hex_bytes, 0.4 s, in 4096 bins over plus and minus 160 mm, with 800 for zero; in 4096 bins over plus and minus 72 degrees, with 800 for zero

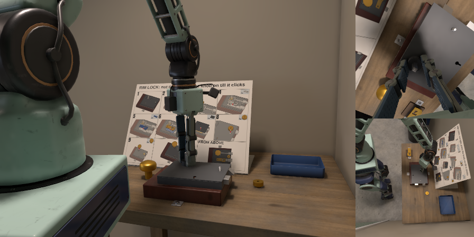R 14 225 738, 0 100 0, 44 0 -90, 29. Base. Camera 304, -1 16 99, 100 5 0

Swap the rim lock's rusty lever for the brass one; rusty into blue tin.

7FE800798800800800E16800800800
